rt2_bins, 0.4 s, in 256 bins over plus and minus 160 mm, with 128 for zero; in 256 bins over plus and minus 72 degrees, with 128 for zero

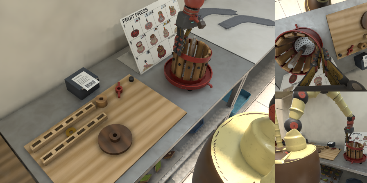R 586 -205 203, 1 16 -99, 13 98 16, 3. Base. Camera -13 509 884, 54 -43 -72, -61 -79 1

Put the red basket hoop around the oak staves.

0 128 128 122 128 128 128 255 128 128 128
